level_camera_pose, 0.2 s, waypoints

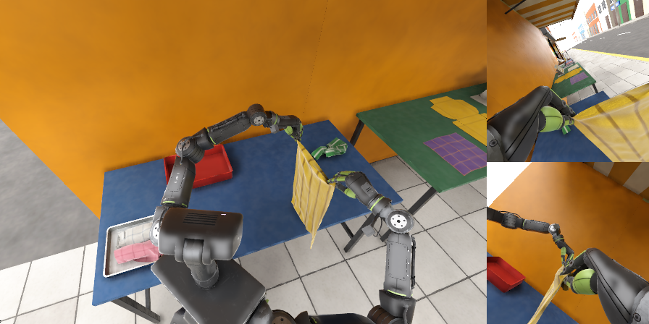R 307 662 491, -44 63 63, -35 -77 53, 0, tips 15 50 122, 24 56 127, 2 49 126, -12 47 122, -28 49 109. L 217 668 729, 42 91 -6, -85 37 -37, 0, tips 13 -42 125, 22 -51 126, 6 -52 126, -13 -47 122, -28 -49 110. Base. Camera 1909, -1 74 67, 100 2 0
R577665373456563563465423553000t500500500i500500500m500500500r500500500l500500500 L554667432542591494415537463000t500500500i500500500m500500500r500500500l500500500 B500500500

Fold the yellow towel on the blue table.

R577666372456563563465423553000t504528483i495476489m504488493r500501500l500501500 L554667433t507460479i496523489m499513493
